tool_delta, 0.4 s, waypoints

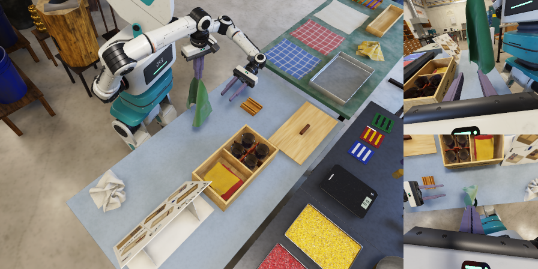R 14 803 812, 0 100 0, -85 0 -52, 2. L 165 1020 891, -66 29 -69, -72 0 69, 44. Base. Camera 1211, 3 84 54, 100 -4 0

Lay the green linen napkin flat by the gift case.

R496501500500500517499 L504499503500503500500 B500500500
